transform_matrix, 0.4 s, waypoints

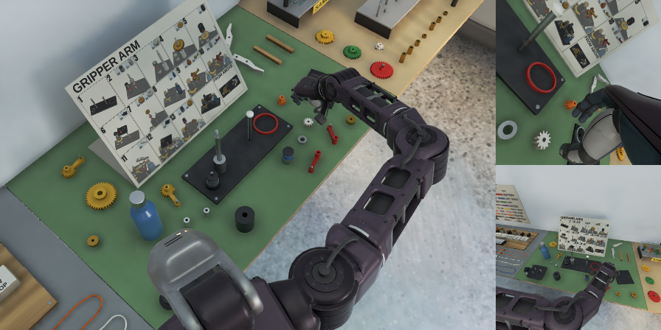R 533 -484 82, 9 -23 -97, 94 34 0, 38, tips 13 14 104, 20 64 105, 5 65 105, -8 34 56, -18 33 51. Base. Camera -55 28 1022, 46 -26 -85, -50 -87 0
matrix: -0.329 0.940 0.086 0.533 0.911 0.340 -0.234 -0.484 -0.250 0.001 -0.968 0.082; gripper: 0.038; thumb: 0.013 0.014 0.104; index: 0.020 0.064 0.105; middle: 0.005 0.065 0.105; ring: -0.008 0.034 0.056; little: -0.018 0.033 0.051
base: 0.000 0.000 0.000

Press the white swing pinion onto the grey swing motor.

matrix: -0.333 0.939 0.087 0.530 0.908 0.344 -0.240 -0.491 -0.255 -0.001 -0.967 0.053; ring: -0.009 0.034 0.056
